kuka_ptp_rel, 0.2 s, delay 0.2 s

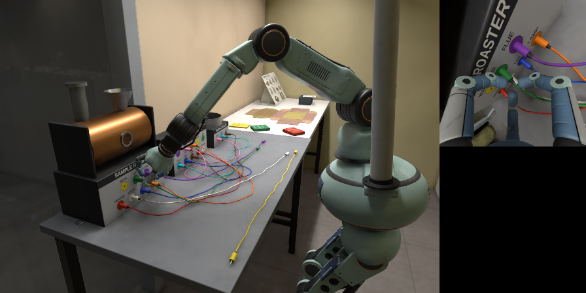R joints -36 47 85 103 -25 101, 611 341 103, 64 2 -77, -77 0 -64, 20, tips 0 -18 133, 16 9 132, -16 9 132. Torso joints 287. Base. Camera 4 1033 534, 40 -85 -34, -91 -42 -1

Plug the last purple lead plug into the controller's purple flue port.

PTP_REL {A1 1.31, A2 -5.63, A3 5.90, A4 5.13, A5 0.09, A6 -6.96}
GRIP(19.9)
